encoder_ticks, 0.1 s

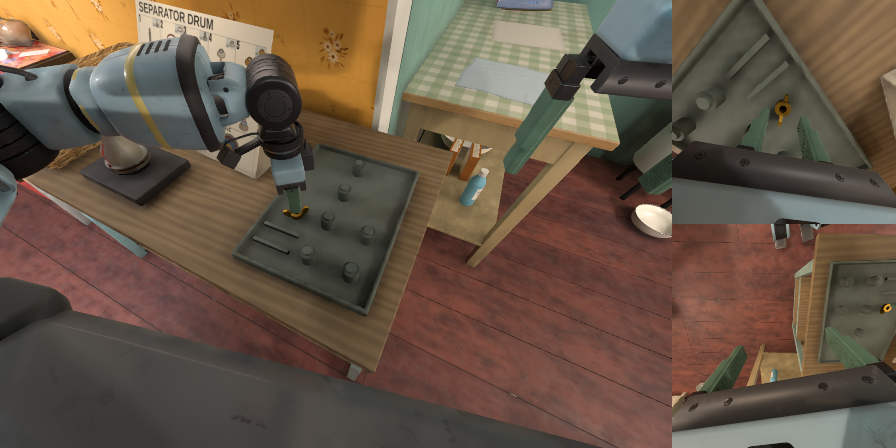R joints 152 40 -90 109 -61 100 -109, 431 -170 280, 0 0 -100, 0 100 0, 110. L joints 123 38 -94 103 90 -87 1, 515 171 62, 0 0 -100, 90 44 1, 40. Torso joints 348. Base. Camera 205 16 439, 57 13 -81, 22 -98 0
3775,2508,1020,3289,1350,3190,810,110,3446,2482,980,3215,3076,1058,2055,40,348,0,0,2048

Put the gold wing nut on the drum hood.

3774,2508,1020,3289,1350,3190,810,110,3443,2482,973,3215,3072,1066,2056,40,349,0,0,2048
